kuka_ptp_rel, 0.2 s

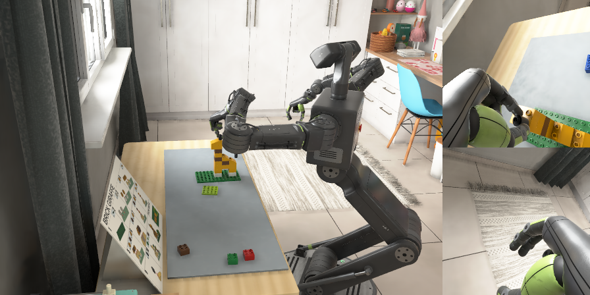R joints 51 119 -77 114 89 -26 17, 301 -557 90, 0 2 -100, 97 -24 0, 50, tips 15 14 124, 24 79 125, 6 79 126, -10 40 66, -21 39 60. L joints 95 44 -81 120 64 -81 64, 471 104 209, 4 -1 -100, -97 23 -4, 3, tips 15 -34 124, 16 -59 125, 7 -45 63, -10 -42 56, -22 -41 51. Torso joints 304. Base. Camera -180 1697 911, 34 -85 -40, -92 -38 1

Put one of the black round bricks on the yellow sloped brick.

R: GRIP(49.2)
L: PTP_REL {A1 -0.27, A2 -0.11, A3 -0.15, A4 -0.08, A5 -0.36, A6 0.17, A7 0.08}
L: GRIP(0.0)
